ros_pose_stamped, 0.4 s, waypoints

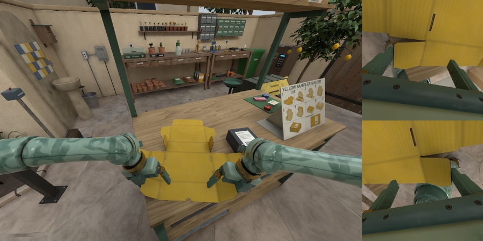R 380 -156 49, 2 32 -95, -4 -95 -32, 104. L 400 104 47, 0 -30 -95, -5 -95 30, 107. Base. Head 0 37. Camera 175 0 513, 80 0 -60, 0 -100 0
right_pose: {position: {x: 0.3802, y: -0.1561, z: 0.0492}, orientation: {x: -0.986, y: 0.023, z: -0.006, w: 0.164}}
right_gripper: {position: 0.1035}
left_pose: {position: {x: 0.3998, y: 0.1039, z: 0.0472}, orientation: {x: 0.988, y: -0.022, z: 0.003, w: 0.154}}
left_gripper: {position: 0.1071}
base: {forward: 0.0000, left: 0.0000, turn_left: 0.000}
head: {pan: 0.001, tilt: 0.648}

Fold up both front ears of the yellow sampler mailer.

right_pose: {position: {x: 0.3807, y: -0.1335, z: 0.0807}, orientation: {x: -0.976, y: 0.023, z: -0.008, w: 0.218}}
right_gripper: {position: 0.0496}
left_pose: {position: {x: 0.3981, y: 0.0805, z: 0.0788}, orientation: {x: 0.978, y: -0.025, z: -0.001, w: 0.208}}
left_gripper: {position: 0.0501}
base: {forward: 0.0000, left: -0.0001, turn_left: -0.001}
